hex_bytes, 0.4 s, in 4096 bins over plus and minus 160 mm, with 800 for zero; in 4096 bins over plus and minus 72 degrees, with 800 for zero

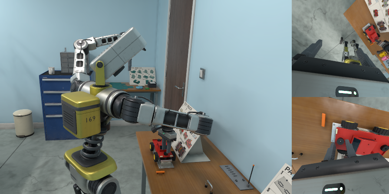R 140 616 1082, 0 100 0, -54 0 84, 32. L -145 204 1446, 0 100 0, 69 0 -72, 110. Base. Camera 721, 1 27 96, 100 -4 0

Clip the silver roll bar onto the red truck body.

77658A7AB7FF7FF693BD4800800800800800800000800800800
